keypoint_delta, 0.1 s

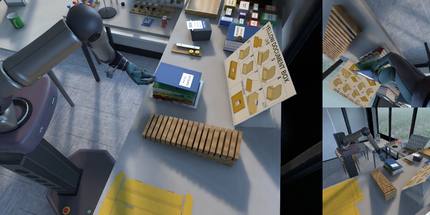R -50 762 653, 99 -8 -14, 6 99 -13, 0, tips 15 39 124, 25 51 124, 7 53 124, -10 42 57, -20 38 54. Base. Camera 882, -1 84 54, 100 2 0

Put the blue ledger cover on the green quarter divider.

R500490503502528495495536491t505537479i494484492m498482490r500499500l501500500 B500500500
